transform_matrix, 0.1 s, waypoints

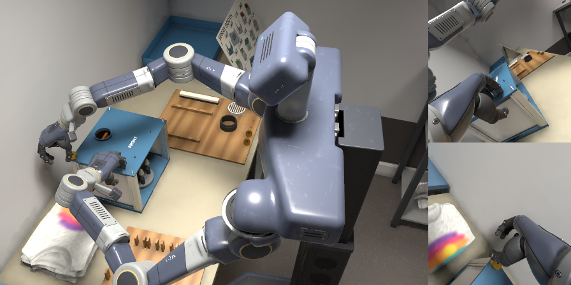R 704 -100 1016, 0 1 -100, 96 27 0, 35, tips 19 21 124, 24 71 125, 6 71 126, -10 40 66, -21 39 60. L 511 -86 1000, -5 -42 -91, 13 90 -42, 35, tips 15 -22 124, 21 -71 125, 4 -72 125, -12 -72 121, -27 -73 109. Base. Camera 66 735 2055, 12 -68 -72, -98 -18 0
right matrix: -0.266 0.964 -0.004 0.704 0.964 0.266 0.006 -0.100 0.007 -0.002 -1.000 1.016; gripper: 0.035; thumb: 0.019 0.021 0.124; index: 0.024 0.071 0.125; middle: 0.006 0.071 0.126; ring: -0.010 0.040 0.066; little: -0.021 0.039 0.060
left matrix: -0.991 0.125 -0.052 0.511 0.136 0.898 -0.418 -0.086 -0.006 -0.421 -0.907 1.000; gripper: 0.035; thumb: 0.015 -0.022 0.124; index: 0.021 -0.071 0.125; middle: 0.004 -0.072 0.125; ring: -0.012 -0.072 0.121; little: -0.027 -0.073 0.109
base: 0.000 0.000 0.000

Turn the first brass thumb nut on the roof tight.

right matrix: -0.267 0.964 -0.001 0.711 0.964 0.267 0.005 -0.111 0.005 0.000 -1.000 1.015; gripper: 0.032; thumb: 0.016 0.025 0.124; middle: 0.006 0.072 0.125; ring: -0.010 0.040 0.065
left matrix: -0.991 0.123 -0.057 0.511 0.136 0.903 -0.407 -0.086 0.001 -0.411 -0.912 0.994; gripper: 0.033; thumb: 0.015 -0.023 0.124; middle: 0.004 -0.069 0.126; ring: -0.012 -0.071 0.121
base: 0.000 0.000 -0.001
